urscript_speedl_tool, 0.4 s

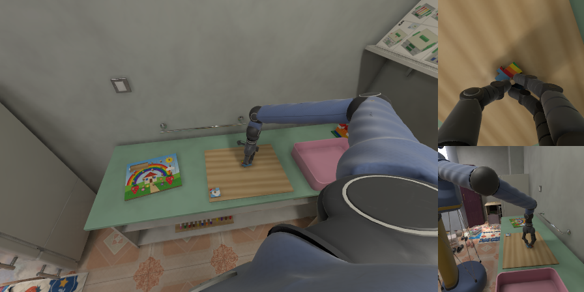R 186 862 708, 0 100 0, 47 0 88, 0, tips 0 -11 176, 15 14 179, -15 5 175. Base. Head -31 45. Camera 901, 0 71 70, 100 0 0

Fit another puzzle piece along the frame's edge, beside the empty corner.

speedl(in_tool([0.003, 0.000, -0.032, 0.00, 0.00, -0.02]), a=5)
rq_move(255)
set_thumb([0.000, 0.000, 0.000])
set_index([0.000, 0.000, 0.000])
set_middle([0.000, 0.000, 0.000])
set_base([0.000, 0.000, 0.000])
set_head([0.00, 0.00])
